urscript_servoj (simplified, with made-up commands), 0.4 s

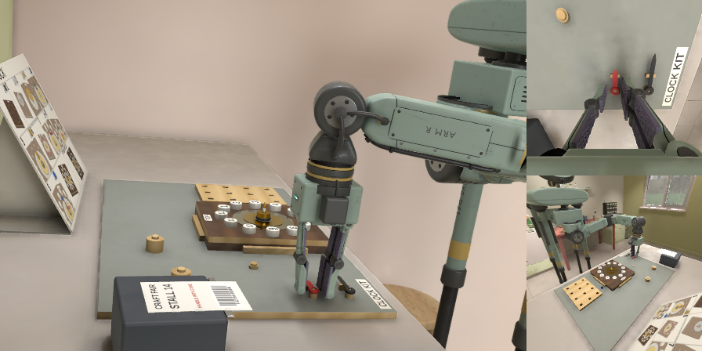R joints -93 100 81 108 78 95 74, 597 286 36, 0 -1 -100, -100 1 0, 24. Torso joints 618. Base. Camera 890 1080 383, -24 -94 -24, -97 22 11
servoj([-1.6211, 1.7446, 1.4212, 1.8831, 1.3532, 1.6532, 1.2933])
rq_move(204)
set_torso([0.618])
set_base([0.000, 0.000, 0.0000])

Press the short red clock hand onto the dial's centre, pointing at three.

servoj([-1.6213, 1.7443, 1.4218, 1.8805, 1.3537, 1.6534, 1.2962])
rq_move(255)
